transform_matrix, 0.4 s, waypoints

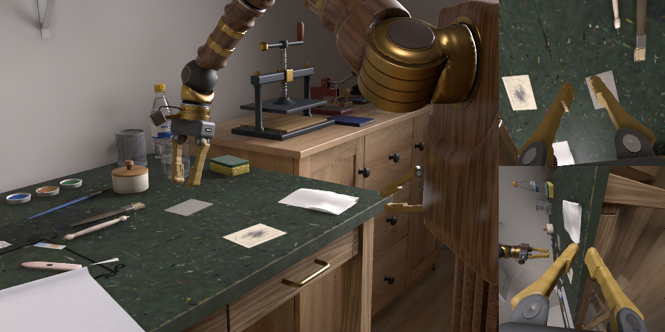R 325 146 803, 60 68 -43, -41 -20 -89, 12. L 410 552 846, -19 18 -97, 70 72 0, 28. Camera -722 514 1176, 96 -8 -26, -9 -100 -3
right matrix: 0.689 -0.413 0.596 0.325 -0.707 -0.202 0.678 0.146 -0.160 -0.888 -0.431 0.803; gripper: 0.012
left matrix: -0.694 0.696 -0.186 0.410 0.671 0.718 0.184 0.552 0.262 0.003 -0.965 0.846; gripper: 0.028

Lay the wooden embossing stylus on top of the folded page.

right matrix: 0.689 -0.413 0.596 0.326 -0.707 -0.202 0.677 0.146 -0.160 -0.888 -0.431 0.803
left matrix: -0.633 0.718 -0.289 0.363 0.654 0.696 0.297 0.730 0.415 -0.001 -0.910 0.822
